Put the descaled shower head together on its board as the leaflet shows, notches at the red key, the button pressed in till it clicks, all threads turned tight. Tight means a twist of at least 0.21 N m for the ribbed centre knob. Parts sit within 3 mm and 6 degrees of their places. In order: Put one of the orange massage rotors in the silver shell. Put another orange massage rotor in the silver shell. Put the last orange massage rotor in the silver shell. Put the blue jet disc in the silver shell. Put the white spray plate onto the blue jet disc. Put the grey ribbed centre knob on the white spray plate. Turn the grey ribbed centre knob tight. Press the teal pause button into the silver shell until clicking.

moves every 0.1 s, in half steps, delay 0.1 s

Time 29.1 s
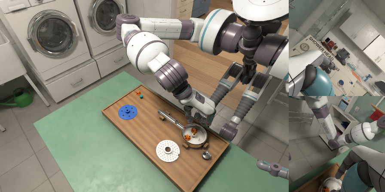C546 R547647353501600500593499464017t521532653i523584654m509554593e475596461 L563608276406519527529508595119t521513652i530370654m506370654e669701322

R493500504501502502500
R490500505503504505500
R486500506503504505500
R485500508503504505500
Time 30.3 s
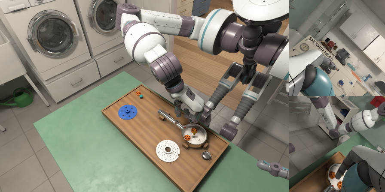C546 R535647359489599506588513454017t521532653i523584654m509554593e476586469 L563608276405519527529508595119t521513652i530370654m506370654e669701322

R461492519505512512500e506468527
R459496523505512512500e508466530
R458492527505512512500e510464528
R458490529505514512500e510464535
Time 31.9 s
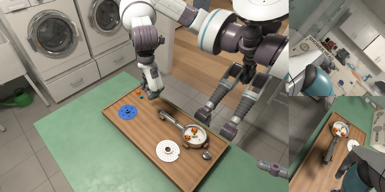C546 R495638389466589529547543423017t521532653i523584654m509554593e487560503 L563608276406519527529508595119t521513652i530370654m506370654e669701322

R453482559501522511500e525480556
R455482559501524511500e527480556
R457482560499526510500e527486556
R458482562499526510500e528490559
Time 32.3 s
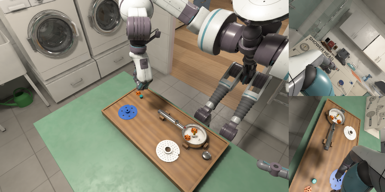C546 R485634402465587535530546416017t521532653i523584654m509554593e492557515 L563608276406519527529508595119t521513652i530370654m506370654e669701322

R460484563500526508500e528492559
R462486564498524508500e528494559
R464488564498524508500e528496559
R468488563496526507500e529500557
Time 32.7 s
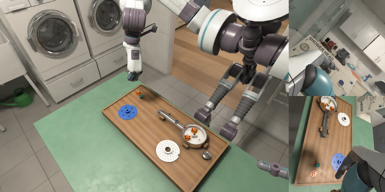C546 R477630415467586540512545412017t521532653i523584654m509554593e498556527 L563608276406519527529508595119t521513652i530370654m506370654e669701322

R471492562496526505500e529506557
R472494563496524505500e527510554
R475496561496524505500e527512554
R478498558494524505500e525514554
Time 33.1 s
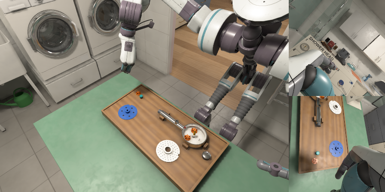C546 R470629429471586542494543410017t521532653i523584654m509554593e504557540 L563608276406519527529508595119t521513652i530370654m506370654e669701322

R481502557493524502500e524518551
R484504554493522502500e525520549
R487508550493522502500e523524547
R488510546494522500500e520528544
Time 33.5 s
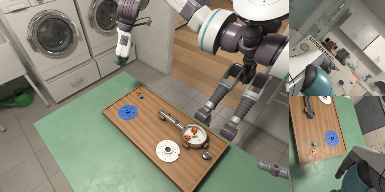C546 R466629441477588542478537410017t521532653i523584654m509554593e509562551 L563608276406519527529508595119t521513652i530370654m506370654e669701322

R489512543494522500500e517530541
R492514539494520500500e516532538
R495516536492520500500e516534538
R496518532492518500500e514536536
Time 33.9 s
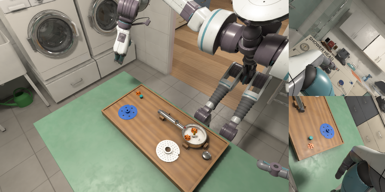C546 R464631450483590540464532413017t521532653i523584654m509554593e513569560 L563608276406519527529508595119t521513652i530370654m506370654e669701322

R498520529492518500500e512536531
R499522523492516500500e509538526
R501522517492516498500e506540527
R502522513492514498500e504542522
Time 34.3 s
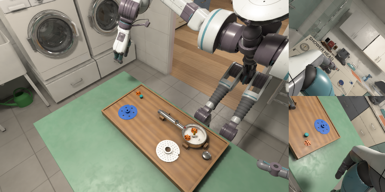C546 R464635456489593536453527416017t521532653i523584654m509554593e515577567 L563608276406519527529508595119t521513652i530370654m506370654e669701322

R501522509492514498500e502542521
R503522505490514497500e499544516
R506522500490512497500e498540512
R507522496492510498500e495546511
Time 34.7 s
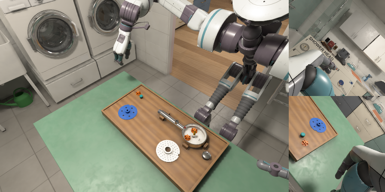C546 R465640458495595530445522420017t521532653i523584654m509554593e516586572 L563608276406519527529508595119t521513652i530370654m506370654e669701322

R508522494492510498500e495542509
R507520490492510500500e494542506
R509520486492510500500e491542503
R509518484492508498500e488540498
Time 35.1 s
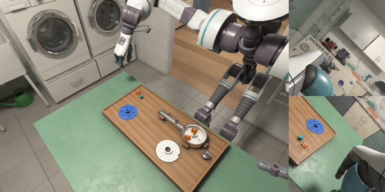C546 R466645457498597524439518423017t521532653i523584654m509554593e515594574 L563608276406519527529508595119t521513652i530370654m506370654e669701322

R510518482492506498500e489536496
R510518480492506498500e489536496
R511514476492506498500e485536493
R510512476492506498500e486528491
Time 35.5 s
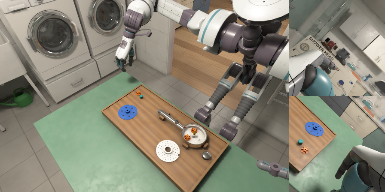C546 R468649453501598519435515425017t521532653i523584654m509554593e513602573 L563608276406519527529508595119t521513652i530370654m506370654e669701322

R510512474494506500500e485524489
R512512474494504500500e485528489
R513508472494504500500e485526489
R512506474494504500500e485518487
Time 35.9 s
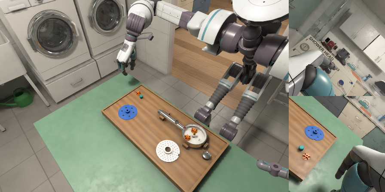C546 R471651447502599514432511427017t521532653i523584654m509554593e509608571 L563608276406519527529508595119t521513652i530370654m506370654e669701322

R513508472494502498500e483518486
R511504472494502500500e484516485
R511504472496502501500e484516485
R512504474496502501500e482512484
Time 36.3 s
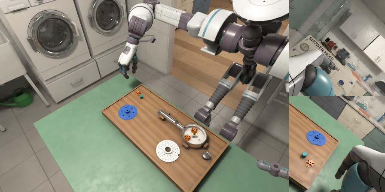C546 R473653441503600509431508428017t521532653i523584654m509554593e506612568 L563608276406519527529508595119t521513652i530370654m506370654e669701322

R512502474496502501500e486512485
R511500476496502501500
R511500476496502501500
R511500476496502501500
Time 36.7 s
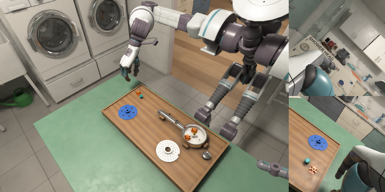C546 R475653436502600506430506429017t521532653i523584654m509554593e503615565 L563608276406519527529508595119t521513652i530370654m506370654e669701322

R511500476
R511498478498500501500e490500486 Le502500501
R510498480496500501500
R510496480
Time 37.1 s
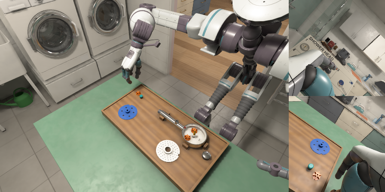C546 R477653431502600504429504430017t521532653i523584654m509554593e500617562 L563608275406519527529508596119t521513652i530370654m506370654e669701322

R513498479496502501500
R510498480497502503500
R507500485
R507498485498500501500
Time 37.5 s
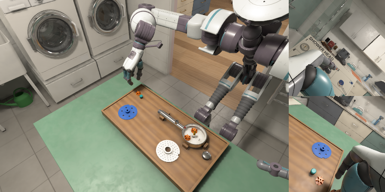C546 R479653427501600501428502430017t521532653i523584654m509554593e498616559 L563608276406519527529508595119t521513652i530370654m506370654e669701322

R506498487
R505498489
R505498491499500502500e494494494
R505498491e495492496
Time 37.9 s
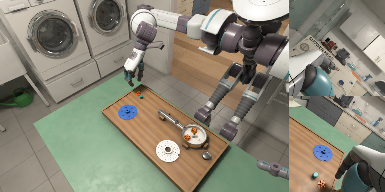C546 R481652425500600500428500431017t521532653i523584654m509554593e496617557 L563608276406519527529508595119t521513652i530370654m506370654e669701322

R504498493
R504500493498500499500
hold
R503500497
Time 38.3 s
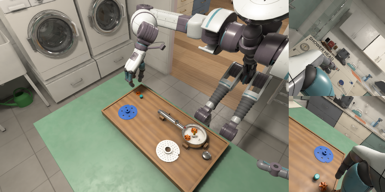C546 R481652423500600500428500431017t521532653i523584654m509554593e495616556 L563608276406519527529508595119t521513652i530370654m506370654e669701322

R503498497499500502500
hold
hold
hold
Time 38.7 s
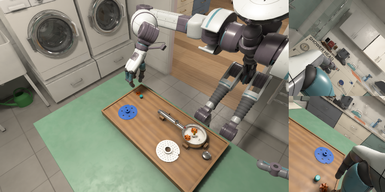C546 R482652422499600499428499431017t521532653i523584654m509554593e495616555 L563608276406519527529508595119t521513652i530370654m506370654e669701322

R501506498500512500500
R501512496500526500500
R502518492500532500500
R500522492500532500500e477500466
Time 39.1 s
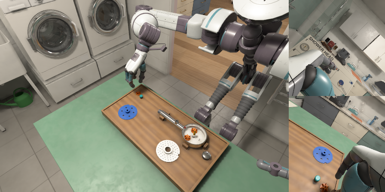C546 R482653422499600499422499437017t521532653i523584654m509554593e493616553 L563608276406519527529508595119t521513652i530370654m506370654e669701322

R503526490500532500500
R503528490500532500500
R503530490502530501500
R500532492502532501500
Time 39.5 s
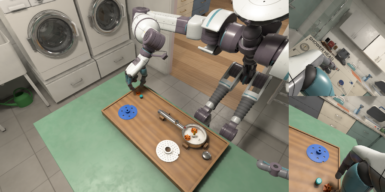C546 R482658420499600498410499456017t521532653i523584654m509554593e489617546 L563608276406519527529508595119t521513652i530370654m506370654e669701322

R502530494502532501500
R501526498502530501500
R500518500502518501500
R500514500
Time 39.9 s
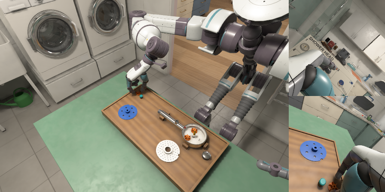C546 R483664419499600499403499477017t521532653i523584654m509554593e484620538 L563608275406519527529508596119t521513652i530370654m506370654e669701322

R500508500
R500504500500500500500
Rt500502500i500498500
R500502500t501507499i501494499m500500497
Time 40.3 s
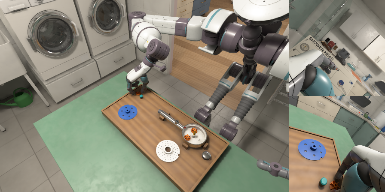C546 R483665419499600500402499480016t521532653i523584654m509554593e484620537 L563608276406519527529508595119t521513652i530370654m506370654e669701322

Rt501510498i501490498m500499496
Ri501493498m500500496
Rm500500496
R500502500t500502500i500499500m500500496
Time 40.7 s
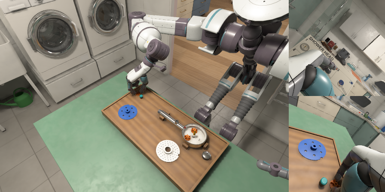C546 R483666419499600500402499480006t522539652i524576653m509554588e484621537 L563608276406519527529508595119t521513652i530370654m506370654e669701322

Rm500500496
R500504500m500500496
Rt500502500i500497500m500500496
Rm500500496
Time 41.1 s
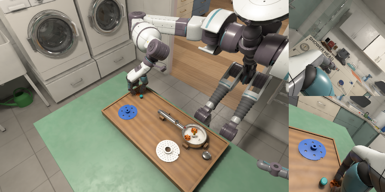C546 R483666419499600500402499480006t522539652i524577653m509554583e484621537 L563608276406519527529508595119t521513652i530370654m506370654e669701322

Rt500503500m500501497
R500504500i500497499m500501498
Rt500504499i500496499m500501498
Rm500501499
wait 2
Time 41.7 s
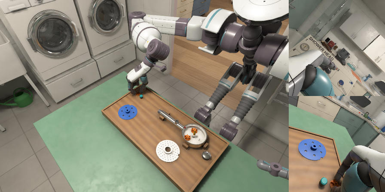C546 R483666419499600500402499480006t522540652i524576654m509556578e484621537 L563608276406519527529508595119t521513652i530370654m506370654e669701322

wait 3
R500482500
R500460500
R504434495
R510424486500498500500
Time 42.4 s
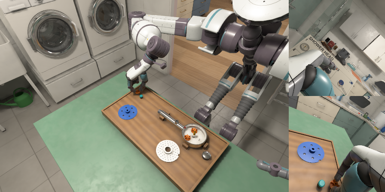C546 R483660419499600500402499480006t521540652i524576654m509556578e483620536 L563608276406519527529508595119t521513652i530370654m506370654e669701322

R533440462500492500500
R555470437502488501500e465486416
R568492420502486501500
R569498417502486501500
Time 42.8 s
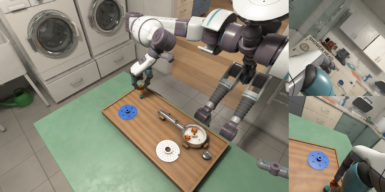C546 R491650410499600500403499475006t521540652i524576654m509556578e479617526 L563608276406519527529508595119t521513652i530370654m506370654e669701322

R571500417500486500500e472492387
R571500419500484500500e478474393
R573500420500484500500t501504499e486450395
R573502420500486500500e490450395
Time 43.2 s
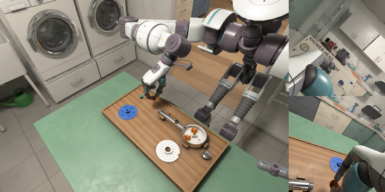C546 R505650393499600500407499464006t521540652i524576654m509556578e473614502 L563608276406519527529508595119t521513652i530370654m506370654e669701322

R571498417498486499500e498444397
R569500419501486498500e505448395
R568498420501484498500e512462393
R571500419498484499500e514482391
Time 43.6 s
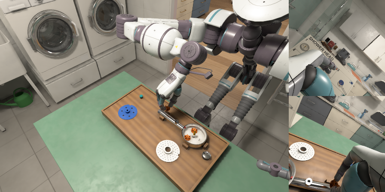C546 R520650375499600500411499455006t522540652i524576654m509556578e472603480 L563608276406519527529508595119t521513652i530370654m506370654e669701322

R571502419498486499500e516494392
R571500419498486499500e522494394
R571500419498484499500e527492399
R570500421498484499500e529494404
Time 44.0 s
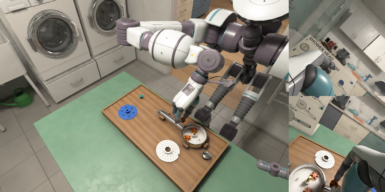C546 R534650358499600500416499446006t522540652i524576654m509556578e476600457 L563608275406519527529508596119t521513652i530370654m506370654e669701322

R567506424498486499500e532500407
R561514431498488499500e531506418
R540528452498492499500
R520536477
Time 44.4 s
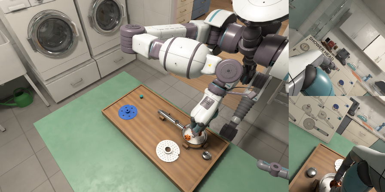C546 R548652343499600500421499438006t522540652i524576654m509556578e482599437 L563608275406519527529508596119t521513652i530370654m506370654e669701321

R504528495498498499500
hold
R499502502
hold
